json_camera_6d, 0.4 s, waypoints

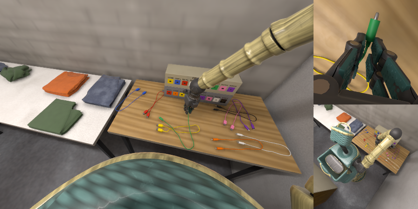R 218 38 793, -2 59 80, 97 -18 15, 13. Base. Camera 703, 0 -66 -75
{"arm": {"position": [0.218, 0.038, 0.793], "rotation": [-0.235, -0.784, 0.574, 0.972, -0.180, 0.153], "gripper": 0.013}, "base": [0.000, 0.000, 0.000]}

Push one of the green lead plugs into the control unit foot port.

{"arm": {"position": [0.243, -0.015, 0.860], "rotation": [0.203, -0.794, 0.573, 0.979, 0.151, -0.137], "gripper": 0.000}, "base": [0.000, 0.000, 0.000]}
